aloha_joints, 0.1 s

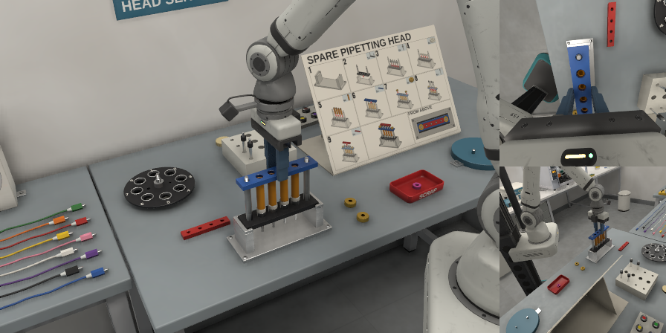R joints 20 15 121 0 43 -63, 459 -145 163, 0 0 -100, 69 -72 0, 32. Torso joints 484. Base. Camera 234 622 665, 29 -80 -52, -95 -31 -6
[0.345, 0.270, 2.116, -0.007, 0.757, -1.105, 0.29, 0.484, 0.000, 0.000, 0.000]

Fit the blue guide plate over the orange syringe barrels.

[0.345, 0.273, 2.117, -0.007, 0.753, -1.105, 0.20, 0.484, 0.000, 0.000, 0.000]
